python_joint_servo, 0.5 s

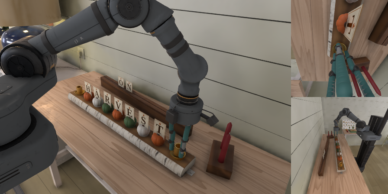R joints -35 79 55 86 -12 46 162, 494 -208 75, -1 1 -100, 62 79 0, 35. Torso joints 837. Base. Camera 22 -456 570, 66 57 -49, 67 -74 3
arm.servo_j([-0.604, 1.377, 0.961, 1.504, -0.210, 0.800, 2.828])
arm.gripper.move(0.035)
torso.move(0.837)
base.move(0.000, 0.000, 0.000)

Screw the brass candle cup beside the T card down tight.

arm.servo_j([-0.566, 1.335, 0.942, 1.551, -0.199, 0.763, 2.330])
arm.gripper.move(0.044)
